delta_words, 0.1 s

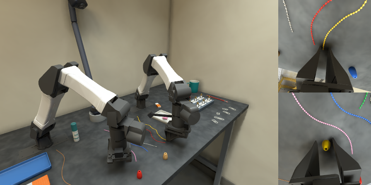R -88 456 500, -3 98 18, 99 1 10, 36. L 132 461 583, 3 100 -1, 56 -1 83, 18. Camera 476, -1 36 93, 100 2 0

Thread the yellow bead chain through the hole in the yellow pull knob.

R right 2 down 3 tipright 1 close 1 L down 2 near 1 tipaway 0
